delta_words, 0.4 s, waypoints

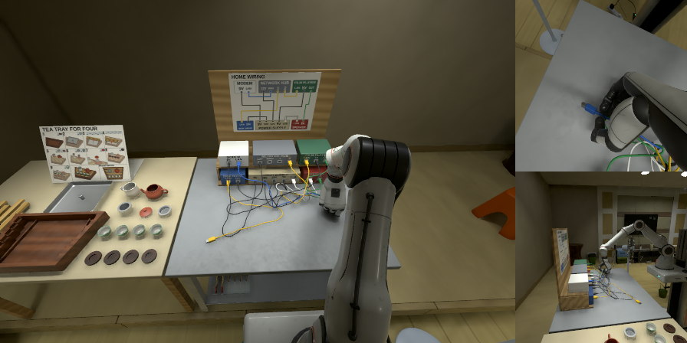R 376 777 641, 22 83 51, -11 54 -83, 5, tips 24 47 154, 26 85 156, 9 62 105, -14 57 94, -31 56 85. Base. Head -2 42. Camera 794, 0 67 74, 100 0 0

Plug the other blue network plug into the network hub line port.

R down 2 tipaway 0 close 3t500504500i500496500m499500500r500500500l501500500 B500500500
